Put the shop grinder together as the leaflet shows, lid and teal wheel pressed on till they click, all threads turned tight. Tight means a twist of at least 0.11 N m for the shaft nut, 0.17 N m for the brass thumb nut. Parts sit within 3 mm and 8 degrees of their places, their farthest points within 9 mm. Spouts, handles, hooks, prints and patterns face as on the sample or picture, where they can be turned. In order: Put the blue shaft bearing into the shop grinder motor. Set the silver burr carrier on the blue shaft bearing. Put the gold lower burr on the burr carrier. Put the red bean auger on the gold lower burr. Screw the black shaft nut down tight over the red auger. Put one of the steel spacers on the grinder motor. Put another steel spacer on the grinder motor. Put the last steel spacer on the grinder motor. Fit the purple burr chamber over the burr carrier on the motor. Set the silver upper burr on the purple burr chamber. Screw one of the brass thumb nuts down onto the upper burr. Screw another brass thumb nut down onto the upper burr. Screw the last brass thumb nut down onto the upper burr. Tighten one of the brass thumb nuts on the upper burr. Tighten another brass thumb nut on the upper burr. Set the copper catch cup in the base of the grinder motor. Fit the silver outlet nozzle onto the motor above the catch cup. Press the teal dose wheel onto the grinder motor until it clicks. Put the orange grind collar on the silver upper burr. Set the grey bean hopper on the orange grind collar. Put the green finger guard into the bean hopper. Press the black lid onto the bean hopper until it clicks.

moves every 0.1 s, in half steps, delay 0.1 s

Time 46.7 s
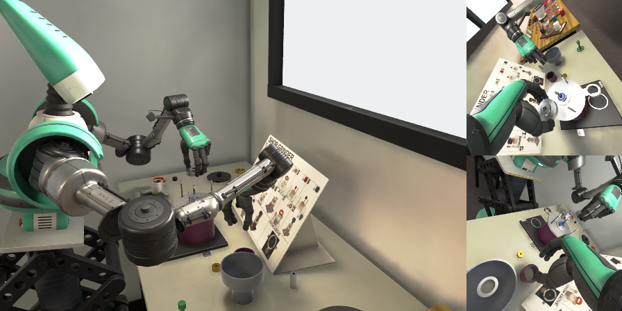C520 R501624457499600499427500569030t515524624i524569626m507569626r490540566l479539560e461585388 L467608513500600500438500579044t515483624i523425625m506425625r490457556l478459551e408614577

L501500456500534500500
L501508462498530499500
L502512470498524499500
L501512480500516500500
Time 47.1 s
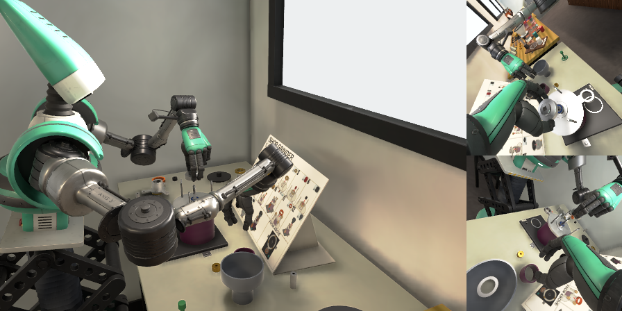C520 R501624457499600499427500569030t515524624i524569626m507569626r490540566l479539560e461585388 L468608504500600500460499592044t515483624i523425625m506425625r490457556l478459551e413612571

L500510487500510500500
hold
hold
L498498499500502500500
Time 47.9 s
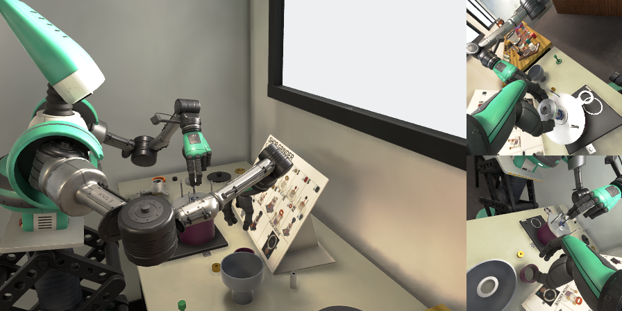C520 R501624457499600499427500569030t515524624i524569626m507569626r490540566l479539560e461585388 L468610501500600500469500595044t515483624i523425625m506425625r490457556l478459551e415612569

hold
L499500502500498500500
L502504501500494500500
L502508501498492499500
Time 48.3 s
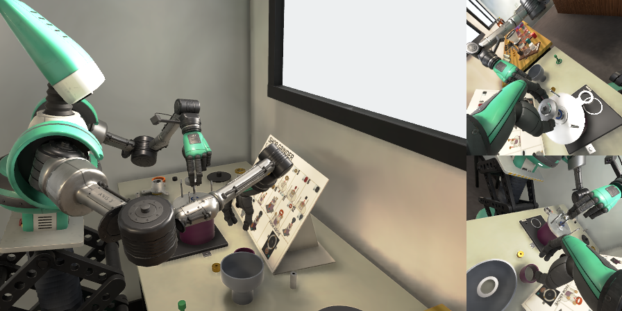C520 R501624457499600499427500569030t515524624i524569626m507569626r490540566l479539560e461585388 L468610501500600500468500595043t516483624i524425625m506425625r490457556l478459551e415612569

L502510501
L500512500
L500512500
L500512500
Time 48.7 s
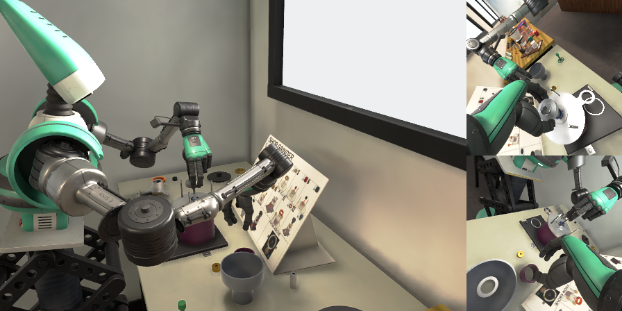C520 R501624457499600499427500569030t515524624i524569626m507569626r490540566l479539560e461585388 L468613501500600500465501594043t516483624i524425625m506425625r490457556l478459551e413614570

L499510502
L499510502
L498512499
L498512499
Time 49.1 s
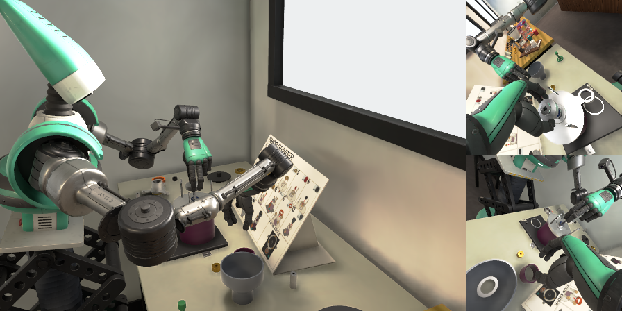C520 R501624457499600499427500569030t515524624i524569626m507569626r490540566l479539560e461585388 L468615502500600500465500594043t516483624i524425625m506425625r490457556l478459551e412615570

L500512500
L500510500
L500510500
L500510500
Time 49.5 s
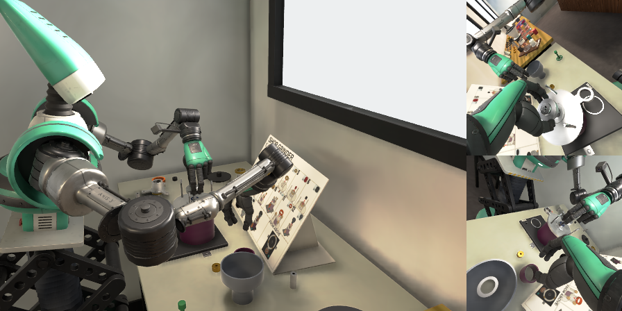C520 R501624457499600499427500569030t515524624i524569626m507569626r490540566l479539560e461585388 L468617501500600500465500594043t516483624i524425625m506425625r490457556l478459551e411616570

L500512500
L498512499
L498512499
L498510499
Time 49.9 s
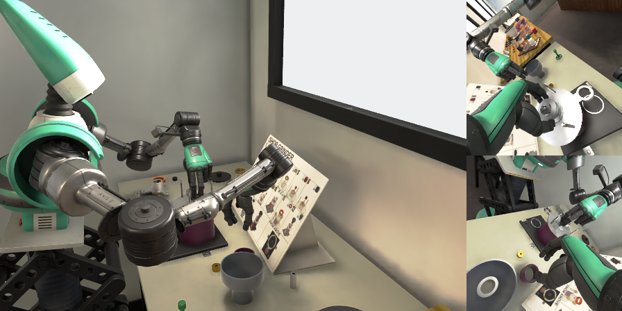C520 R501624457499600499427500569030t515524624i524569626m507569626r490540566l479539560e461585388 L468620501500600500465500594043t516483624i524425625m506425625r490457556l478459551e410617570

L500510500
L499510502
L499512502
L498512499
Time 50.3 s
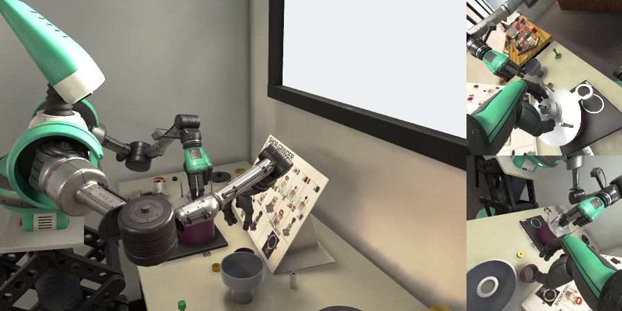C520 R501624457499600499427500569030t515524624i524569626m507569626r490540566l479539560e461585388 L468622501500600500465500594043t516483624i524425625m506425625r490457556l478459551e409618571

L498512499
L500508500
L500498500
hold
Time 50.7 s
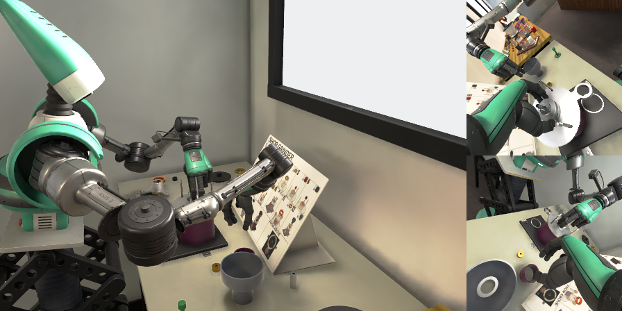C520 R501624457499600499427500569030t515524624i524569626m507569626r490540566l479539560e461585388 L468624501500600500465501594043t515483624i524425625m506425625r490457556l478459551e408619571

hold
hold
Lt500487498
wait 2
L500500500500498500500t500494500i500503500m500503500
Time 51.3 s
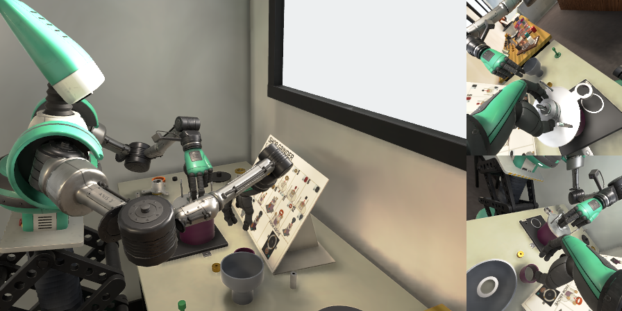C520 R501624457499600499427500569030t515524624i524569626m507569626r490540566l479539560e461585388 L468624501500600500465500594043t515483624i524425625m506425625r490457556l478459551e408619571

Lt501500500i500499500m500499500
Lt500501500
Lt500501500i500498500m500498500
Lt500502500i500498500m500498500
L497498500t500503500i500497500m500497500
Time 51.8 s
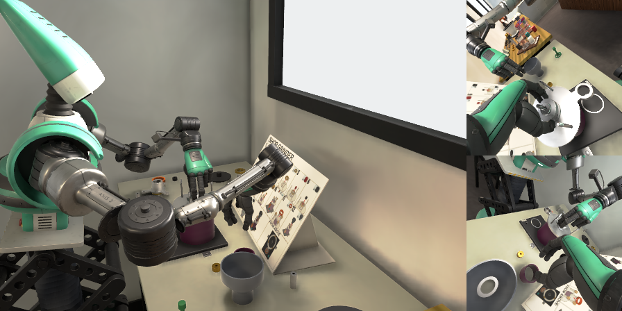C520 R501624457499600499427500569030t515524624i524569626m507569626r490540566l479539560e461585388 L468624501500600500464500593047t515485624i524423625m506423625r490457556l478459551e408619571

L497484500t500503500i500497500m500497500
L500466500t500499500i500499500m500499500r500501504l500501502
L502446504500498500500t500504500i500495500m500494500l500502505
L503432508500496500500r500502507l500501504
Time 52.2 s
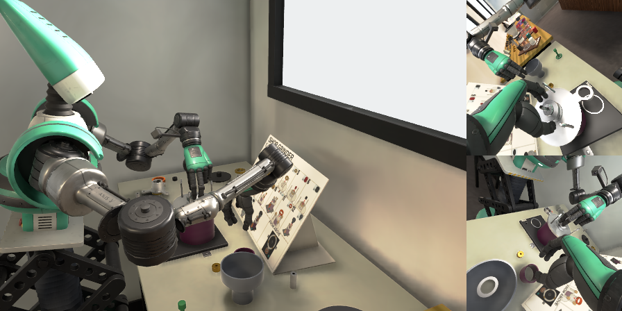C520 R501624457499600499427500569030t515524624i524569626m507569626r490540566l479539560e461585388 L468620501500600500464500593052t515487624i524420625m506420625r490458558l478459552e409617571

L506436524499490502500i499496500r500500504
L512456547499482502500r500499503l500500502
L518480574502472501500r500500502
L524498592502464501500
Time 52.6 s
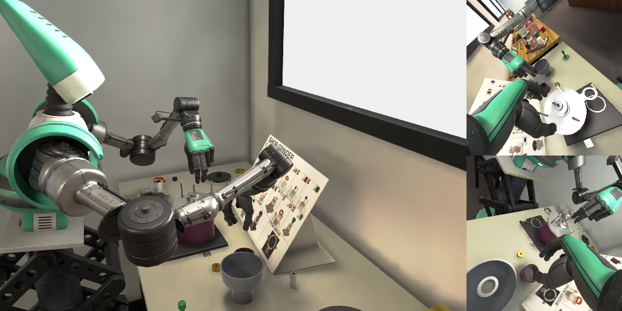C520 R501624457499600500427500569030t515524624i524569626m507569626r490540566l479539560e461585388 L470609508500600499456501590061t515491624i524416625m506415625r490458563l478460556e412612572

L528514603500460500500l501500502
L528526606500458500500r500501501
L529534607501458498500r500501501
L529536604501460498500r500501501
